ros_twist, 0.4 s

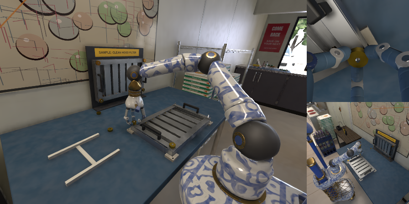R 546 36 918, 0 0 -100, 88 47 0, 20, tips 0 -19 145, 17 8 145, -15 8 144. Base. Camera 73 455 1301, 59 -70 -39, -74 -66 7

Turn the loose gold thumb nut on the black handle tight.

twist: {linear: {x: -0.001, y: 0.000, z: 0.000}, angular: {x: 0.00, y: 0.01, z: -2.04}}
gripper: {position: 0.005}
thumb: {thumb_x: 0.000, thumb_y: 0.002, thumb_z: -0.002}
index: {index_x: -0.001, index_y: 0.002, index_z: -0.002}
middle: {middle_x: 0.001, middle_y: -0.002, middle_z: -0.002}
cmd_vel: {linear: {x: 0.000, y: 0.000}, angular: {z: 0.000}}
